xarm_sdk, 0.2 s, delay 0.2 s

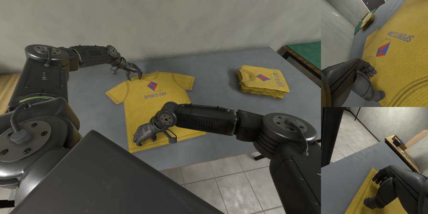R 248 185 22, 0 0 -100, -69 72 0, 46, tips 13 10 104, 18 68 105, 4 69 105, -10 70 102, -23 71 92. L 546 472 22, 5 4 -100, -70 72 0, 46, tips 13 -10 105, 17 -69 105, 4 -69 105, -10 -69 102, -23 -71 92. Base. Head 30 55. Camera 116 39 560, 49 28 -82, 50 -87 0
right.set_servo_cartesian([248.3, 184.7, 21.8, -179.9, 0.0, -136.2])
right.set_gripper_position(485)
right.move_thumb(12.6, 10.1, 104.5)
right.move_index(17.5, 68.4, 105.4)
right.move_middle(3.6, 69.0, 105.3)
right.move_ring(-10.1, 69.8, 102.1)
right.move_little(-23.2, 70.6, 91.6)
left.set_servo_cartesian([546.4, 472.1, 22.2, -179.8, 3.7, -135.7])
left.set_gripper_position(485)
left.move_thumb(12.6, -10.4, 104.7)
left.move_index(17.4, -68.8, 105.3)
left.move_middle(3.6, -69.3, 105.2)
left.move_ring(-10.0, -69.4, 102.0)
left.move_little(-23.3, -70.7, 91.9)
base.move(0.0, 0.0, 0.0)
head.move(30.0, 55.0)

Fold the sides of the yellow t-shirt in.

right.set_servo_cartesian([248.8, 184.7, 16.1, -179.9, 0.0, -136.2])
right.set_gripper_position(489)
right.move_thumb(12.4, 10.3, 104.6)
right.move_index(17.5, 68.6, 105.4)
right.move_middle(3.6, 69.3, 105.3)
right.move_ring(-10.1, 69.9, 102.1)
right.move_little(-23.3, 71.1, 91.6)
left.set_servo_cartesian([547.2, 472.6, 15.8, -179.8, 3.7, -135.8])
left.move_thumb(11.9, -9.9, 104.6)
left.move_index(17.4, -68.5, 105.3)
left.move_middle(3.6, -69.1, 105.2)
left.move_ring(-10.1, -69.2, 102.0)
left.move_little(-23.3, -71.1, 91.8)
